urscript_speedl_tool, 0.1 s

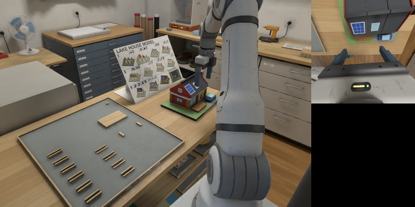R 222 413 892, 1 100 -1, 63 0 77, 100. Base. Camera 585, 0 52 85, 100 -1 0

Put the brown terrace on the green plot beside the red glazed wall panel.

speedl(in_tool([-0.075, -0.105, -0.140, 0.00, 0.00, 0.00]), a=5)
rq_move(16)
set_base([0.000, 0.000, 0.00])
